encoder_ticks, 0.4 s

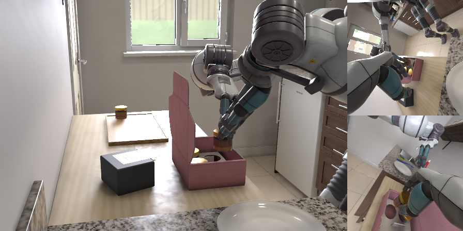R joints 90 30 -61 109 66 -60 -1, 697 111 138, 16 19 -97, 34 91 23, 48, tips 21 23 154, 30 91 155, 5 93 155. L joints 101 49 -53 72 118 -98 -117, 806 312 226, 38 -37 -85, 70 71 0, 36, tips 22 -30 153, 30 -86 154, 6 -87 154. Torso joints 429. Base. Camera 1194 947 445, -36 -89 -26, -93 38 0
3073,2389,1359,3289,2803,1366,2042,48,21,23,154,30,91,155,5,93,155,3198,2601,1448,2869,3396,935,715,36,22,-30,153,30,-86,154,6,-87,154,429,0,0,2048

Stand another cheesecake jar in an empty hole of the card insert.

3038,2391,1345,3284,2771,1394,2026,34,22,38,151,30,83,153,6,88,153,3198,2601,1448,2869,3396,935,715,36,22,-30,153,30,-87,155,6,-87,154,429,0,0,2048
